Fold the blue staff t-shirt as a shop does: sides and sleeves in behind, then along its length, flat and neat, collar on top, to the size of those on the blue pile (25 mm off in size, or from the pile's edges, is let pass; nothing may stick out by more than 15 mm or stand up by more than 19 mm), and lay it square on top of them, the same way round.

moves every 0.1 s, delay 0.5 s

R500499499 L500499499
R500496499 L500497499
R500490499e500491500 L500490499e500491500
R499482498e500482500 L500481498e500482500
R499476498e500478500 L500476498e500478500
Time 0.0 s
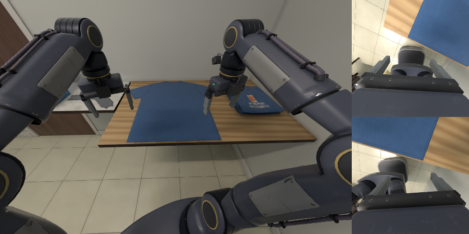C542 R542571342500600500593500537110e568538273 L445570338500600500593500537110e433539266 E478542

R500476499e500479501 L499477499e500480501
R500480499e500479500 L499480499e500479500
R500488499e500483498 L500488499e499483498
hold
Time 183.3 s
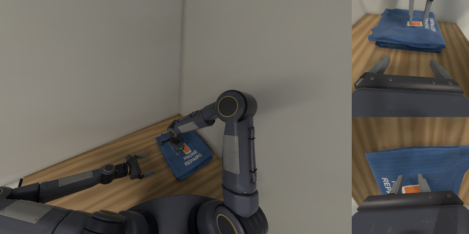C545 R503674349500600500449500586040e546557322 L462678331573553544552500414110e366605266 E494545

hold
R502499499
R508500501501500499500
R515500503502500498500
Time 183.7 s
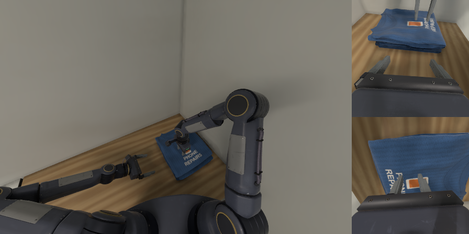C545 R510674349500600500449500586040e552555320 L462678331573553544552500414110e366605266 E494545

R520499505502500497500
R522499506503500496500
R524500506503500495500
R525500506503500494500
R526500506503500494500
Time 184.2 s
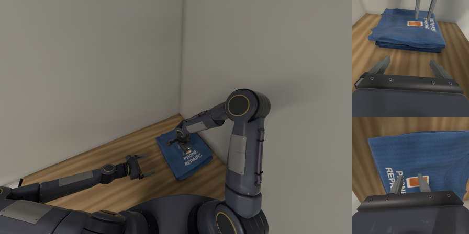C545 R512674349501600501449500586040e553555319 L462678331573553544552500414110e366605266 E494545

R527500507504500494503
R527500508505500494500
R526500507505500493500
R525501506504500492500
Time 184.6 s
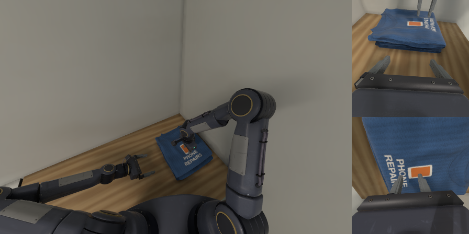C545 R522674352508600505449500586040e554554318 L462678331573553544552500414110e366605266 E494545

R524501506504500492500
R522501507505500492500
R520501506505500493500
R517502505504500493500
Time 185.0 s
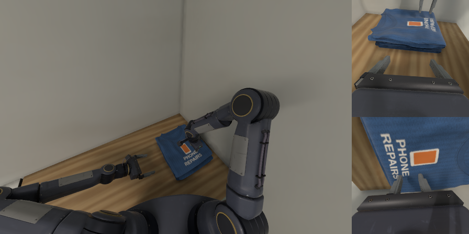C545 R533674355517598511449500586043e554553316 L462678331573553544552500414110e366605266 E494545

R516503504504500493500
R512505503
R509507502
R506509501
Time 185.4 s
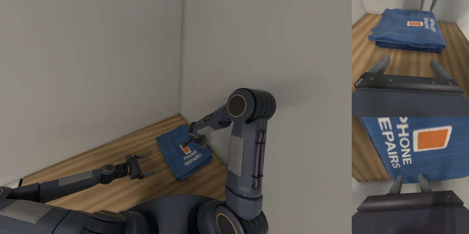C545 R543675358528595517449500586043e551552316 L462678331573553544552500414110e366605266 E494545

R503510500
R502509499
R501508499
R501507499
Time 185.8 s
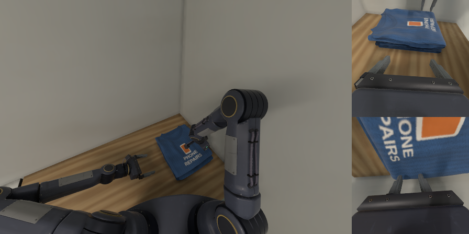C545 R548677360535591521448500586043e548553317 L462678331573553544552500414110e366605266 E494545

R500507500
R500507499
R500506499
R501505499
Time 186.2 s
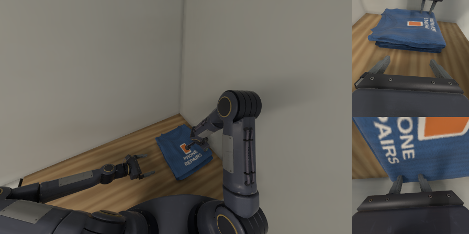C545 R550681360535591521449500586043e546556320 L462678331573553544552500414110e366605266 E494545

R501504499
hold
R501501499
hold
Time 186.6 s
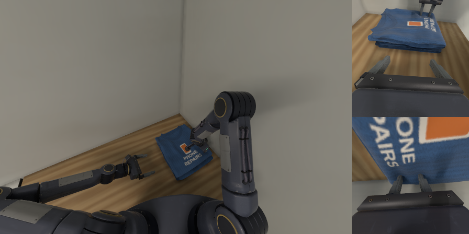C545 R549684360535591521449500586043e545558322 L462678331573553544552500414110e366605266 E494545

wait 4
R501498499
R501494499
R501492499
R500491499
R500489500
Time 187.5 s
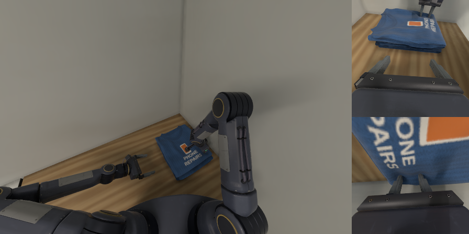C545 R549685360535591521449500586043e544559323 L462678331573553544552500414110e366605266 E494545

R500489500
R500490500
R499491501
R496492505
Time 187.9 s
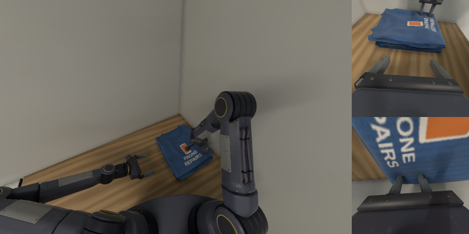C545 R549683360535591521449500586043e545557322 L462678331573553544552500414110e366605266 E494545

R493492511
R486493522
R481494529
R478496533
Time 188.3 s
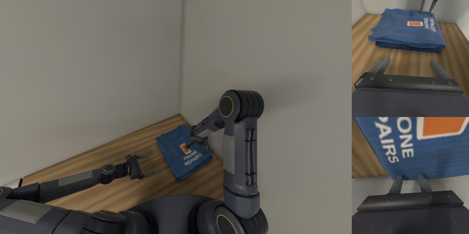C545 R549678361535591521448500586043e547555319 L462678331573553544552500414110e366605266 E494545

R479498534
R479500535
R477502536
R479505532
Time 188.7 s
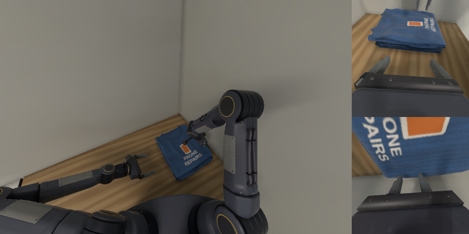C545 R544675368535591521448500586043e547555320 L462678331573553544552500414110e366605266 E494545

R483506527
R489506518
R495506508
R499507502
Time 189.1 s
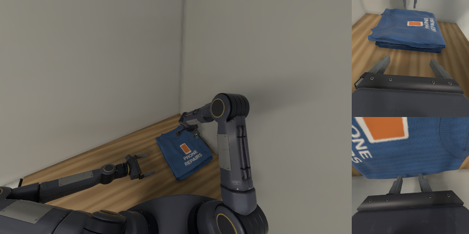C545 R536675381535592520449501586043e544562326 L462678331573553544552500414110e366605266 E494545

R501508500501500500500
R501508500
R500508500
R501508500
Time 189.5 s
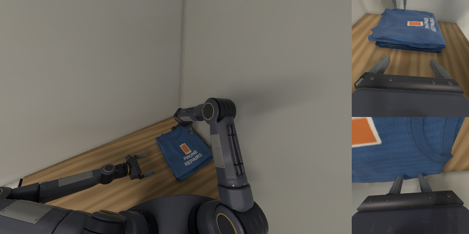C545 R528678393535592520449501586043e539571332 L462678331573553544552500414110e366605266 E494545

R501507499
R501506499
R501506499
hold
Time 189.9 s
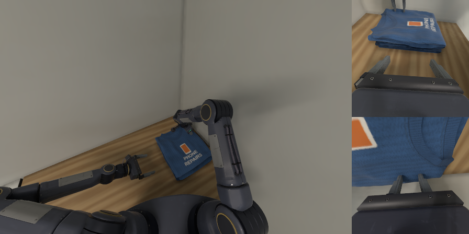C545 R528681394535591521449500586043e538574333 L462678331573553544552500414110e366605266 E494545

R501501499
hold
hold
hold
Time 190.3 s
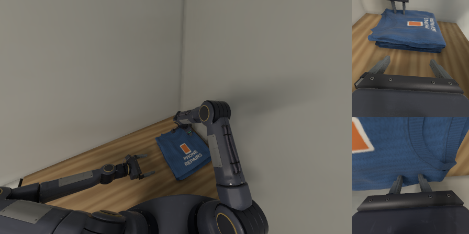C545 R528685394535591521449500586043e537576334 L462678331573553544552500414110e366605266 E494545

R501498499
R501492499
R500486499
R500482499
R499481499
R497484497499500503500
R495488495497500505500
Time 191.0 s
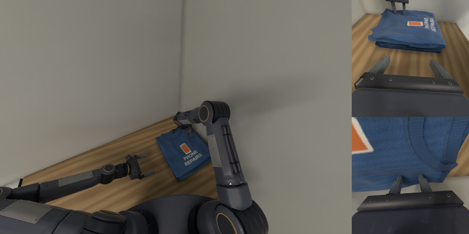C545 R528685394535591521449500586043e537576334 L462678331573553544552500414110e366605266 E494545

R492490494496500505500
R488492492496500506500
R485493490497500506500
R483495487497500505500
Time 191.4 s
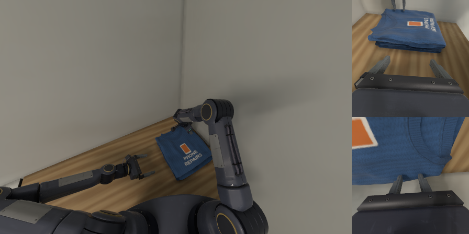C545 R528678394535591521449500586043e538572332 L462678331573553544552500414110e366605266 E494545

R481496487497500505500
R481497488497500505500
R484498489498500504500
R488499490498500503500
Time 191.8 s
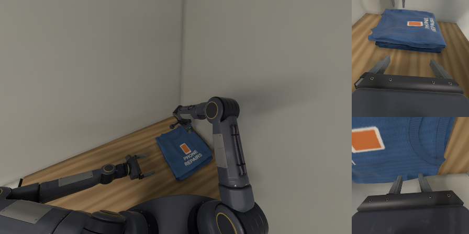C545 R523674392528595516448500586043e542569331 L462678331573553544552500414110e366605266 E494545

R493499494
hold
hold
hold
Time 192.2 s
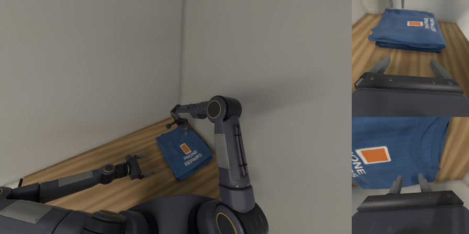C545 R515672387521597512449500586043e542568330 L462678331573553544552500414110e366605266 E494545

R502494498500500500506
R502489497500500500513
R501484496
R502482495500500500522
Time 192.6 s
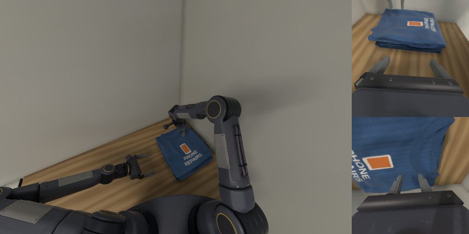C545 R512672384518598510448500586043e542568330 L462678331573553544552500414110e366605266 E494545

R503479494
R503479493500500500512
R503478492
R503477490500500500508
R504476489
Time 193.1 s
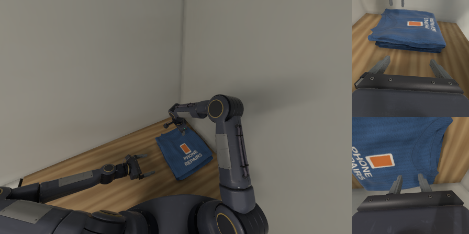C545 R512669384518598510449500586047e543566328 L462678331573553544552500414110e366605266 E494545

R504475489501500499507
R505476488
R505476487500500499507
R505477486
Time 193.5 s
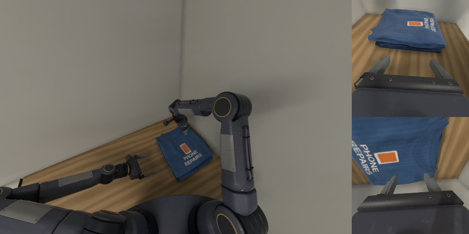C545 R513659381518598511449500586073e545560324 L462678331573553544552500414110e366605266 E494545

R505479486500500499506
R505481486
R505482487501500500505
R504484487
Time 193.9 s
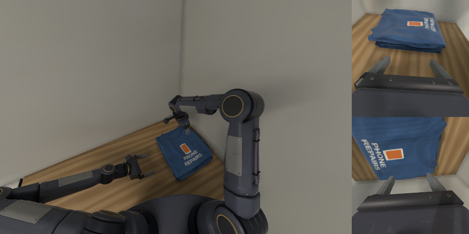C545 R514649376519597512449500586088e548553318 L462678331573553544552500414110e366605266 E494545

R504485488500500499504
R504488489
R504491491
R503495495
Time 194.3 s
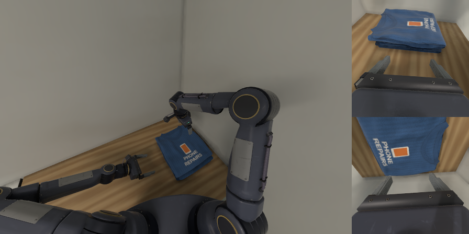C545 R516640371520597512448500586101e551548311 L462678331573553544552500414110e366605266 E494545

R502498498
R501499499
hold
R501500499501500500497
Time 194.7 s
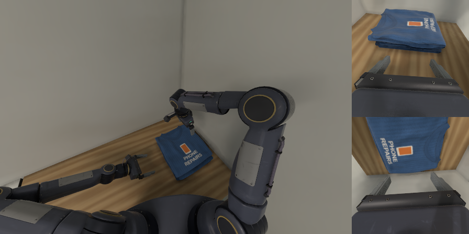C545 R517634366521597512448500586110e554545306 L462678331573553544552500414110e366605266 E494545

R504503501501500499500
R506506503502500497493
R508509505502500496500
R509511505502500496491
R510512505503500496500
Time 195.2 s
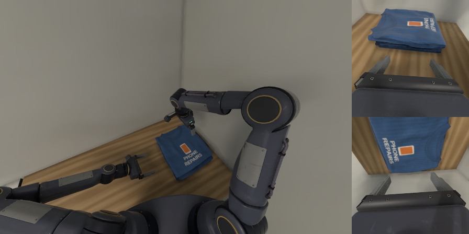C545 R518632365521597512448500586110e555544305 L462678331573553544552500414110e366605266 E494545

R511513506504500495494
R511514506504500495500
R512515507503500495494
R513515508504500494500
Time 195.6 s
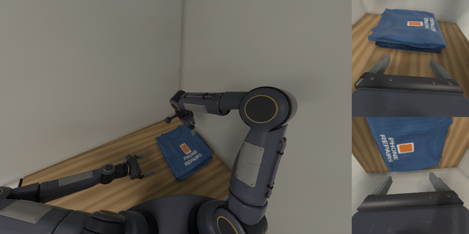C545 R520635366525596514448500586103e553545306 L462678331573553544552500414110e366605266 E494545

R514517508504500493493
R514517508504500493500
R514518508505500493493
R515519508505500493500
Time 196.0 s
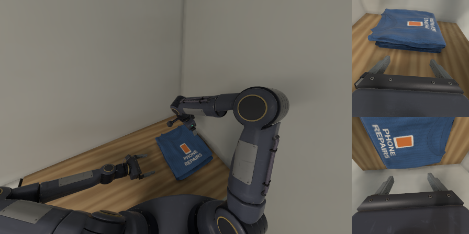C545 R523640369530594518448500586093e551546308 L462678331573553544552500414110e366605266 E494545

R516518508505500493495
R516519509504500494500
R516520509503500495495
R518521509502500496500
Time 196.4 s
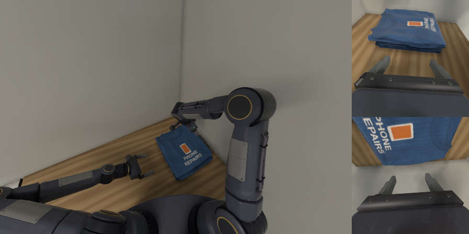C545 R529648373540589524449501586080e547549312 L462678331573553544552500414110e366605266 E494545

R517520509502499497495
R518521509
R517521508501500499496
R515519507502500498500
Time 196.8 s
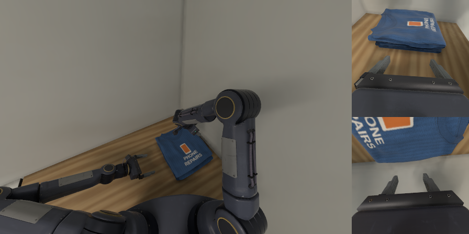C545 R536657377549582529449500586068e542553317 L462678331573553544552500414110e366605266 E494545

R513518507502500498500
R511515506
R508514504501500499500
R507512502
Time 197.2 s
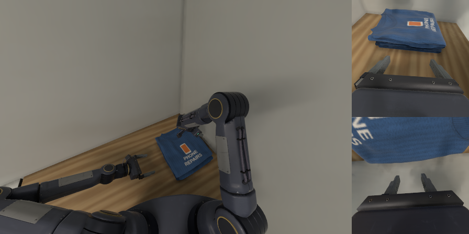C545 R543666381553579531448500585058e540559322 L462678331573553544552500414110e366605266 E494545

R506511502500500500497
R504509501500500500497
R502509500
R500508499
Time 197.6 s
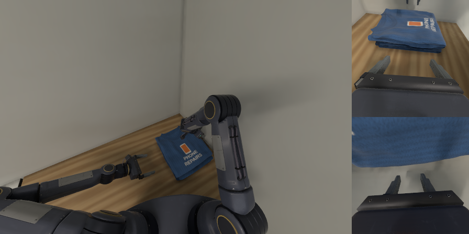C545 R549674385555577533449500586054e539564327 L462678331573553544552500414110e366605266 E494545

R501507499
R501506499
R501505499
R500504499
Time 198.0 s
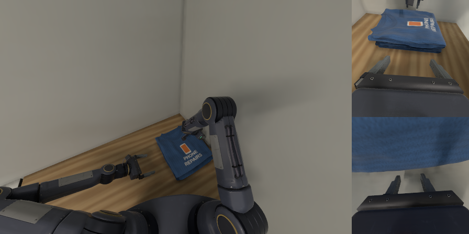C545 R551680386555576533449500586054e538568330 L462678331573553544552500414110e366605266 E494545

R500503499
hold
R499500499
R498500498
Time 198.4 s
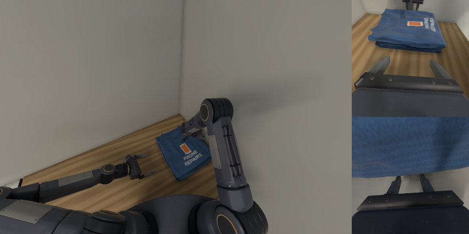C545 R551683386555576533449500586051e536570331 L462678331573553544552500414110e366605266 E494545

R497500497
R497499496
R497499496
R497500497
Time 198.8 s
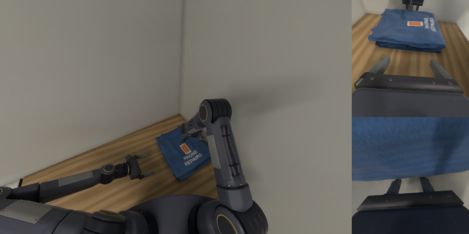C545 R551685386555576533449500586051e536572332 L462678331573553544552500414110e366605266 E494545

R497500497
R496500496
R496500496
R497500497
